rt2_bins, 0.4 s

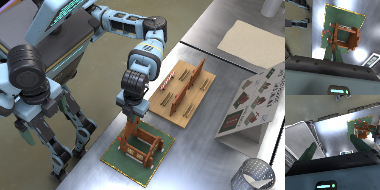R 379 -310 427, 1 0 -100, 0 100 0, 110. L 474 -32 193, -1 0 -100, 100 0 -1, 7. Base. Camera 767 -546 1045, -29 57 -77, 85 52 7

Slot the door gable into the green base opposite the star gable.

0 128 128 128 128 128 128 0 128 128 117 127 127 126 238 128 128 128
